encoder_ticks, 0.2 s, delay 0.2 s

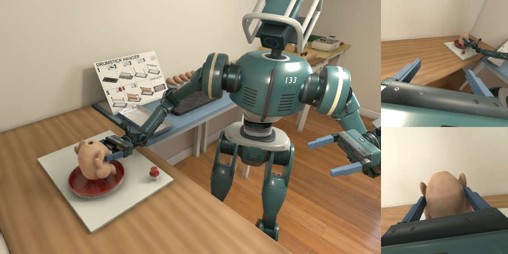R joints -38 41 23 103 -115 -29 -19, 397 -555 128, 92 -29 25, -30 -95 2, 93. L joints 11 39 14 134 -82 78 -26, 370 164 274, 35 -88 -33, -93 -37 -1, 110. Torso joints 435. Base. Camera 998 -54 693, -82 -22 -52, -28 96 4
1611,2510,2311,3217,735,1716,1835,93,2169,2487,2203,3575,1116,2933,1758,110,435,0,0,2048

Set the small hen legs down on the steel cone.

1606,2509,2313,3219,734,1714,1836,110,2169,2487,2203,3575,1116,2933,1758,110,435,0,0,2048
